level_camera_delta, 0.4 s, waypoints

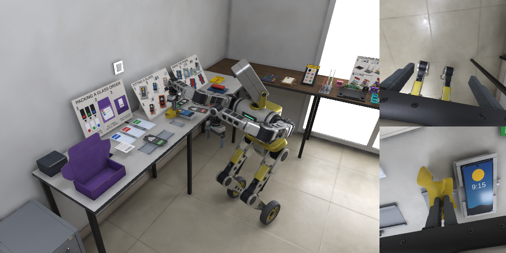R -116 923 1743, 0 100 0, 54 0 84, 6. L 145 900 1285, 0 100 0, -63 0 78, 110. Base. Camera 1021, 0 53 85, 100 0 0

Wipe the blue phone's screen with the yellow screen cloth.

R431501499500501500499 L500500500 B500500500
